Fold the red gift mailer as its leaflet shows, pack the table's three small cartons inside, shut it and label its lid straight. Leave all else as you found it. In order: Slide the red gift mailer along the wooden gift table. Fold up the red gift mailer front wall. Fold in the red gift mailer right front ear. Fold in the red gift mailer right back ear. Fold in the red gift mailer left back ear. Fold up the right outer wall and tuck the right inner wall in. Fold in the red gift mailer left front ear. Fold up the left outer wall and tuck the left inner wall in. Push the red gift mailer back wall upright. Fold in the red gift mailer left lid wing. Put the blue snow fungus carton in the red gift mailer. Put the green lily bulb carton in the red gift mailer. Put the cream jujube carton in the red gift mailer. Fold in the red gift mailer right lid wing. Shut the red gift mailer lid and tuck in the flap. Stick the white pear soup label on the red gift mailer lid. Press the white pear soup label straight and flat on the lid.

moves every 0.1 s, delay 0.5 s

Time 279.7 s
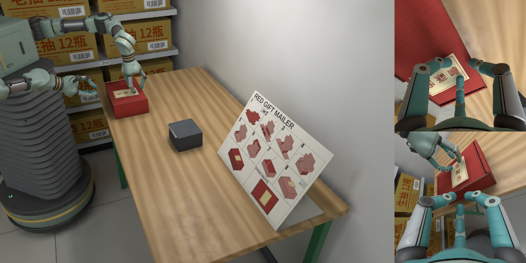C536 R381673573566549557478585453020t500483646i516509646m484509647e303628483 L424685603509600504591490540039t500527646i523487647m476486647e382622661

R498493495t500489500i510506500m490506500 L475498493498478502500i497502498
R499494495t500497500i503502500m497502500 L475499493497477503500i498501498
R499494495t500490500i509505500m491505500 L474499493497476503500t500501500
R499494495t500497500i503502500m497502500 L475499494497477503500
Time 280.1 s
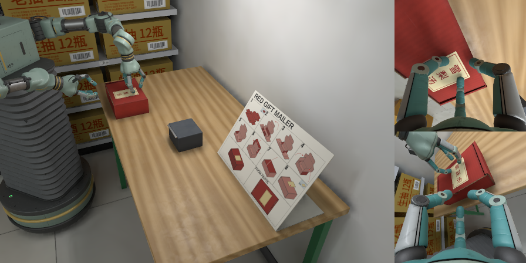C536 R381672571566549557478585453035t500474646i522513646m478513647e302627482 L422684603508600504589491545047t500528646i529483649m472484648e381621661

R498494495t500489500i510506500m490506500 L479501495498482502500
R498494495t500497500i503502500m497502500 L485504497499487501500
Rt500490500i509505500m491505500 L491507498499493501500
R499497498t500490500i509505500m491505500 L495509499
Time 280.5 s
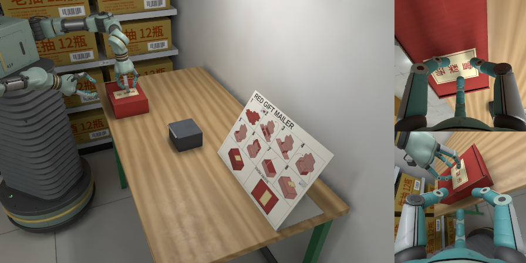C536 R381670569566549557478585453052t500465647i529517647m471517647e300625482 L415683600505600503575494566045t500530646i526484647m474485647e381622663

Rt500491500 L498510500
L499509501
R499498501 L499506501m500499500
Lm499499500
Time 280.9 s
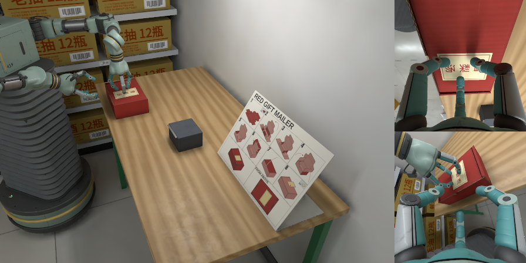C536 R381668568566549557478585453069t500457647i536521647m464521647e299623481 L409684598503600501561497579045t500531646i526484646m474485647e382624664

Li501500501
hold
Li501501501m499499501
L499506502t500498500i498502500m502501500
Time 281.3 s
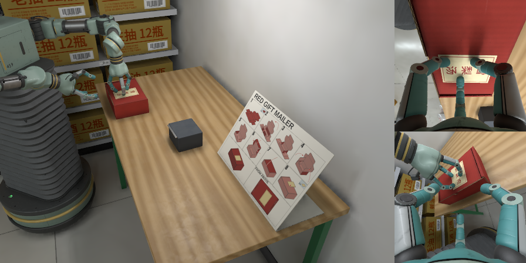C536 R381668567566549557478585453087t500448647i545526647m455526647e299622481 L408686598503600501560498580045t500531646i526484646m474485646e382626664

Lt500495499i494504498m507504498
L499506502500500500500t500494499i493505498m508504498
Li494504498m506503498
Lt500502501i504497502m495497502
Li506496502
L497501500t500504502
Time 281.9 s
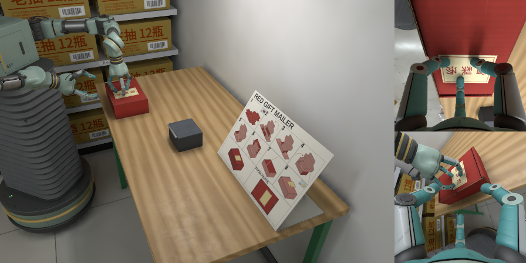C536 R381668567566549557478585453088t500448647i545526647m455526647e299622481 L408686598503600501560498580045t500531646i526484646m474485646e382626664

L498496500t500504502i506497502m494497502
L496488503t500508502i510494502m490494502
L493479508t500509501i509495501m490494501
L489471513t500508500i507496500m491495500
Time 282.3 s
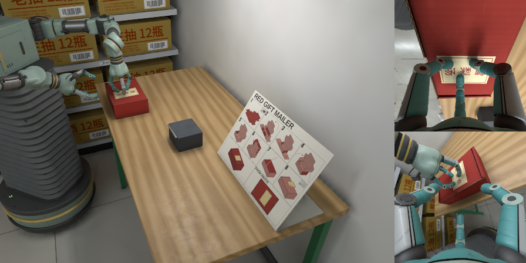C536 R381668567566549557478585453088t500448647i545526647m455526647e299622481 L408686599504600501559497580036t500528645i521488645m479488645e382626664

L485466517t500506499i505497500
L482465519t500504499i504497500m496497500
L481465520t500507500i507496500m494496500
L481465520t500506500
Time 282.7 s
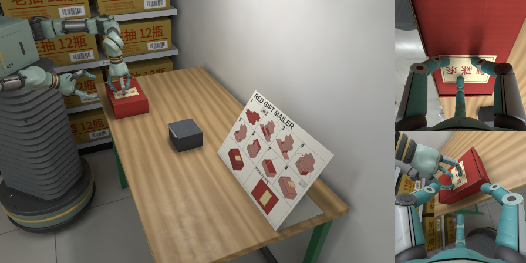C536 R381668567566549557478585453088t500448647i545526647m455526647e299622481 L408686598503600501560497580047t500532647i527484647m473485647e382625664

L481465520t500510500i509495500m491495500
L484470517
L489481512
L494490506
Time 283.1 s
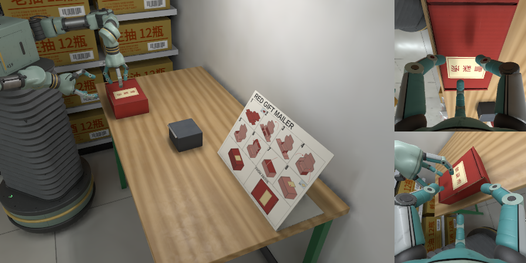C536 R381668567566549557478585453088t500448647i545526647m455526647e299622481 L403675603503600501560498580067t500542647i535479647m464479647e381619669

hold
hold
hold
hold
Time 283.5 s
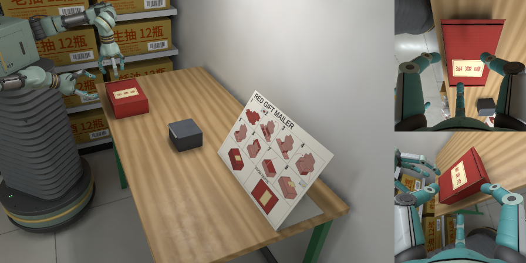C536 R381668567566549557478585453088t500448647i545526647m455526647e299622481 L398665609503600501560498580086t500552647i544475647m456475647e379613676

hold
hold
hold
hold
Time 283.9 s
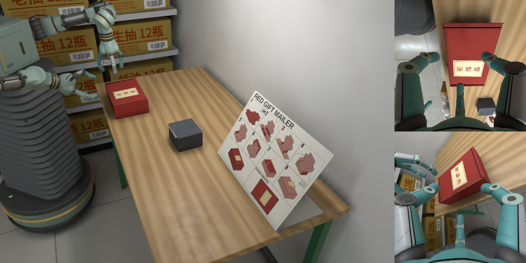C536 R381668567566549557478585453088t500448647i545526647m455526647e299622481 L397664610503600501560498580089t500552647i545474647m455474647e378612678

hold
hold
hold
hold
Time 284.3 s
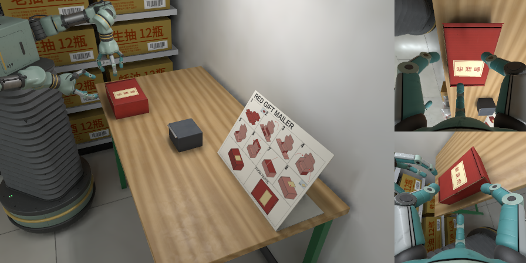C536 R381668567566549557478585453088t500448647i545526647m455526647e299622481 L397664610503600501560498580089t500552647i545474647m455474647e378612678

hold
hold
hold
hold
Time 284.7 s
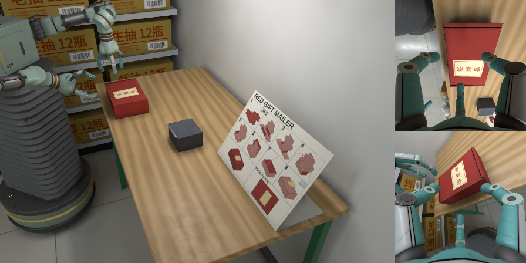C536 R381668567566549557478585453088t500448647i545526647m455526647e299622481 L397664610503600501560498580089t500552647i545474647m455474647e378612678

done
